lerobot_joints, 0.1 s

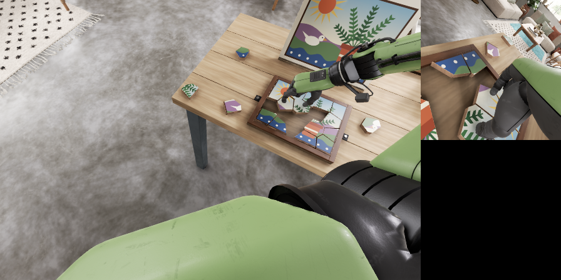R joints -52 110 93 31 57, 414 -407 43, 10 -1 -100, 46 88 4, 35, tips 15 12 124, 15 81 125, 6 43 74, -10 41 66. Torso joints 663. Base. Head -17 64. Camera 108 -19 597, 42 -13 -90, -30 -95 0
{"j1.pos": -52.0, "j2.pos": 110.4, "j3.pos": 92.6, "j4.pos": 31.4, "j5.pos": 57.3, "grip.pos": 36, "thumb_x.pos": 15.4, "thumb_y.pos": 12.2, "thumb_z.pos": 124.4, "index_x.pos": 14.9, "index_y.pos": 80.5, "index_z.pos": 125.3, "middle_x.pos": 6.4, "middle_y.pos": 43.3, "middle_z.pos": 73.9, "ring_x.pos": -10.0, "ring_y.pos": 40.6, "ring_z.pos": 65.8, "t1.pos": 663.4, "forward.pos": 0.0, "left.pos": 0.0, "turn_left.pos": 0.0, "pan.pos": -17.3, "tilt.pos": 64.2}

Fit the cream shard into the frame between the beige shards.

{"j1.pos": -52.8, "j2.pos": 106.6, "j3.pos": 84.7, "j4.pos": 43.0, "j5.pos": 62.1, "grip.pos": 37, "thumb_x.pos": 15.5, "thumb_y.pos": 12.1, "thumb_z.pos": 124.4, "index_x.pos": 15.0, "index_y.pos": 80.7, "index_z.pos": 125.3, "middle_x.pos": 6.4, "middle_y.pos": 43.3, "middle_z.pos": 74.0, "ring_x.pos": -9.9, "ring_y.pos": 40.7, "ring_z.pos": 66.0, "t1.pos": 663.4, "forward.pos": 0.1, "left.pos": 0.0, "turn_left.pos": 0.0, "pan.pos": -17.3, "tilt.pos": 64.2}
